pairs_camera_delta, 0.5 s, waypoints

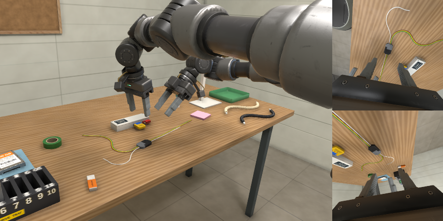R -10 -4 892, -61 79 -8, 53 33 -78, 58. L -91 -2 878, 9 84 53, -80 -26 55, 58. Camera 473, 6 -93 -36

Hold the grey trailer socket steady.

R: position x=-5 y=+97 z=+38 rotation rx=+0.1 ry=+0.2 rz=+0.0 | L: position x=-6 y=+98 z=+38
